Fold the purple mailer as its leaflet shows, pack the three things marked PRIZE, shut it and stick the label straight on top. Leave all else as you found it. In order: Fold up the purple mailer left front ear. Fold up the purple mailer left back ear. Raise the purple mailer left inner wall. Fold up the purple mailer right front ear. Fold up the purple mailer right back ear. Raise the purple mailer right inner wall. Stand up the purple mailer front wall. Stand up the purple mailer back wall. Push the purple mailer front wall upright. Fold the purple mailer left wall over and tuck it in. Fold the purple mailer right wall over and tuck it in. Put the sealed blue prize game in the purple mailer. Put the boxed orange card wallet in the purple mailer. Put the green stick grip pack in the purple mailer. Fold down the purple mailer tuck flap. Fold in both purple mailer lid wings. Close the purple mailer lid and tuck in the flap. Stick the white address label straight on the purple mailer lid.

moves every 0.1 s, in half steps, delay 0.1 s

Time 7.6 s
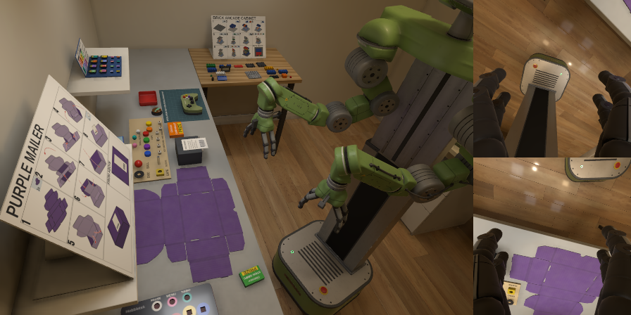C543 R544698482500600500555500416126t518426647i518574647m482574647r482426647e616661491 L593699398500600500418500558117t518567647i518434647m482434647r482567647e665661407

R522516443 L512518479500408500500t500493500i500511500m500511500r500489500e511508499
R520516441e504510498 L511518481499408502500t500495500i500511500m500511500r500489500e511502499
R519514443e503500497 L511518481498410499500t500495500i500511500m500511500r500489500e511504499
R502500501500500500500 L502498501500498500500t500494500i500511499m500511499r500489499
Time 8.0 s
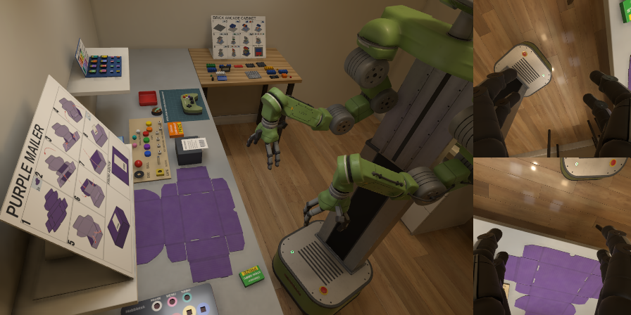C543 R548701472500600500555500416126t518426647i518574647m482574647r482426647e619663490 L594702395500600500400500510093t518557647i518447647m482447647r482553647e666663407

Lt500493500i500511494m500511494r500489494
Lt500492500i500512489m500512489r500488489
Lt500491498i500513485m500513485r500487485
Lt500491494i500511489m500511489r500489489
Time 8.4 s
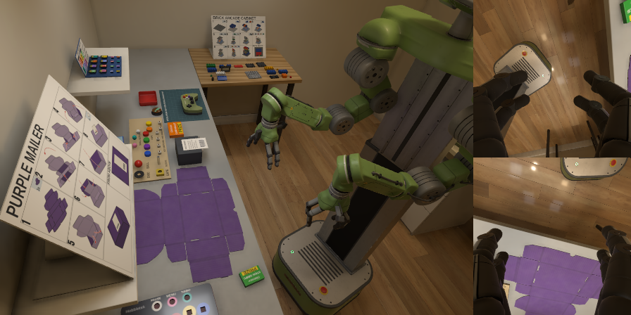C543 R547701472500600500555500416126t518426647i518574647m482574647r482426647e618663490 L594702395500600501400500508068t518548647i518463639m482463639r482537639e666663407

Lt500491491i500503494m500503494r500497494
Lt500491489i500503499m500503499r500497499
Lt500489489
Lt500491497i500507498m500507498r500493498
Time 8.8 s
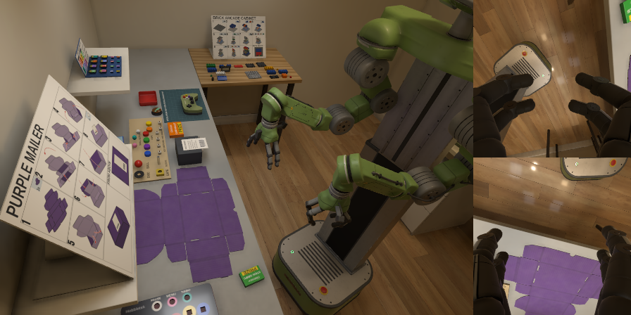C543 R547701472500600500555500416126t518426647i518574647m482574647r482426647e618663490 L594702395500600501400500508048t518534636i518471631m482471631r482529631e666663407

Lt500504503i500501500m500501500r500499500
Lt500500498
R504502495 L503500497500494500500t500498496
R504508483 L504504495500478500500t500495496i500506498m500506498r500494498
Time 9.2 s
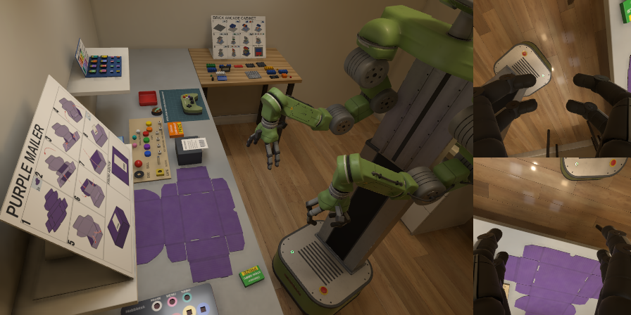C543 R548701472500600500555500416126t518426647i518574647m482574647r482426647e618663490 L594702395500600501400500508042t518531633i518473630m482473630r482527630e666663407

R503512471500502500500 L505506494499468502500t500501499i500499500m500499500r500501500e506504500
R503514469e495504496 L506506492499464502500t500499499e506502500
R504514470e497502497 L506508492500464500500t500499500e503502500
R504514470e497504497 L506506492500464500500e503500500
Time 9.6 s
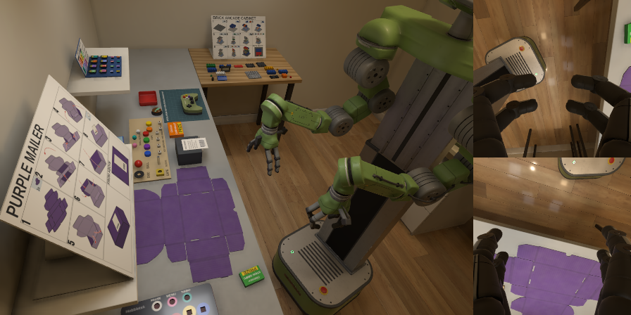C543 R548704466500600501554500416126t518426647i518574647m482574647r482426647e618665489 L595703393500600500401500484040t518529631i518473630m482473630r482527630e667664407

R503512471e495502496 L506506492500464500500e503502500
R504514470e495500496 L505508491500464500500e501504498
R504514470499502502500e495504496 L505508491500464500500e503502500
R507510470e497510495 L506506492500464500500e503498500
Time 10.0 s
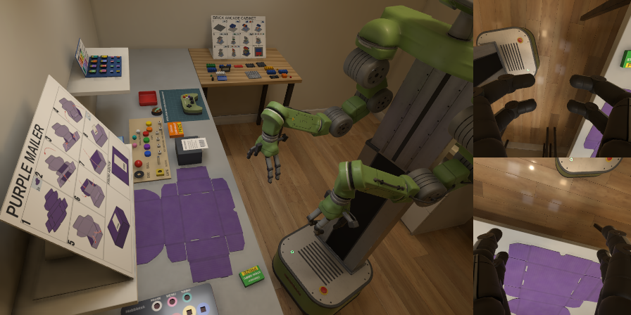C543 R548708459500600500554500416126t518426647i518574647m482574647r482426647e617665488 L596705391500600500410500457040t518528631i518472630m482472630r482528630e668665406

R512506471 L506506492500464500500
R514504470 L506506492500466500500
R517506470 L505506494500466500500
R517504470 L505508494500464500500e503504500
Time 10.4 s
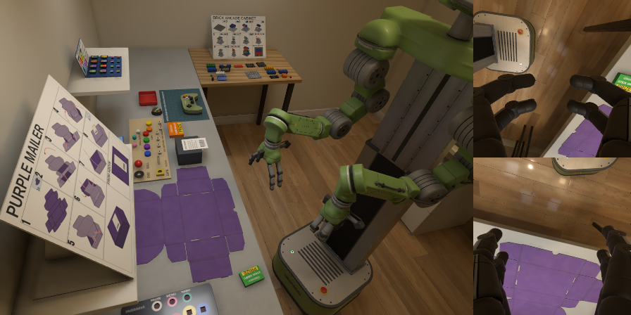C543 R550710453500600500553500415126t518426647i518574647m482574647r482426647e616667487 L597707389500600501424501434040t518528631i518472630m482472630r482528630e668665406

R517504470 L505508491500464500500
R517504470 L506508492500464500500
R516504472 L506506492497464500500
R516504472 L505506491497464500500
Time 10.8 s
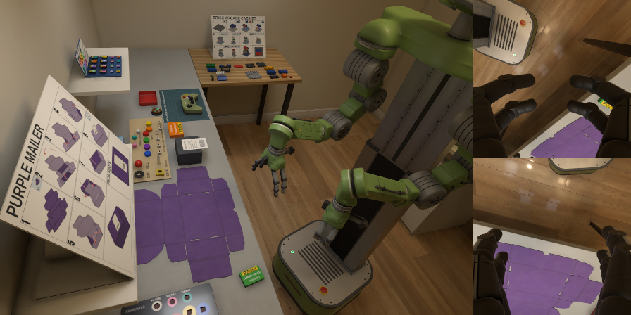C543 R554711446499600500553501415126t518426647i518574647m482574647r482426647e616668486 L597709388500600500446500416040t518528631i518472630m482472630r482528630e669667406

R517504470 L504506493500464500500
R517504470 L505506494500464500500
R517504470 L506508492500464500500
R517504470 L505506491500466500500
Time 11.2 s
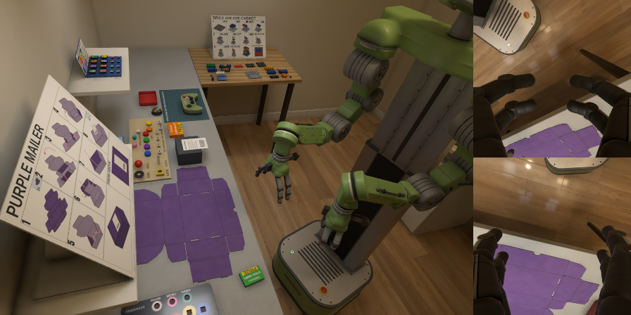C543 R557712439500600500553500415126t518426647i518574647m482574647r482426647e616669485 L598710386500600500471500404040t518528631i518472630m482472630r482528630e669670406

R517504470 L505506494500466500500
R516504472 L505508494500464500500e503502500
R512502476 L505508491500464500500e503498500
R507502488 L506508492500464500500
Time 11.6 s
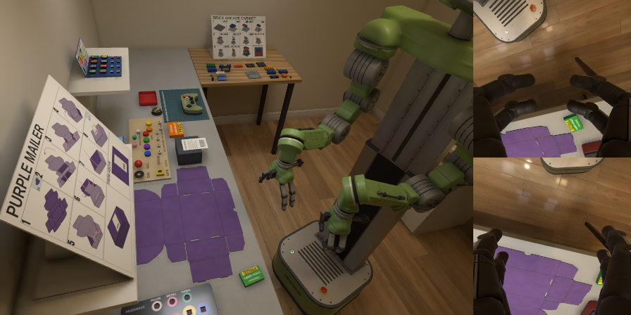C543 R560713432500600500553500415126t518426647i518574647m482574647r482426647e615670483 L599712384500600500498500400040t518528631i518472630m482472630r482528630e669671406

R504500498 L505506494500464500500
L504506493500464500500
L505506491500464500500
L506506492500466500500
